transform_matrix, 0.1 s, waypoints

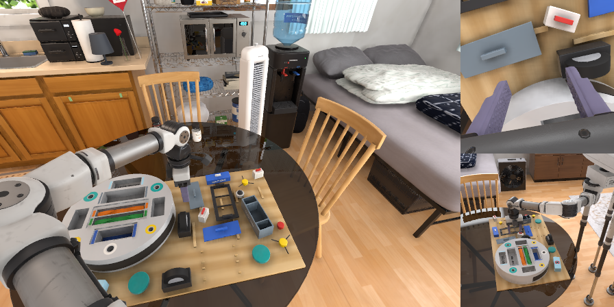R 770 -78 108, -4 0 -100, -98 18 4, 64. Base. Camera 250 -32 655, 73 -30 -61, -37 -93 0
matrix: -0.183 -0.982 -0.041 0.770 -0.983 0.183 0.005 -0.078 0.003 0.041 -0.999 0.108; gripper: 0.064
base: 0.000 0.000 0.000

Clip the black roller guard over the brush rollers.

matrix: -0.185 -0.983 0.003 0.766 -0.983 0.185 -0.004 -0.110 0.004 -0.004 -1.000 0.101
base: 0.000 0.000 0.001
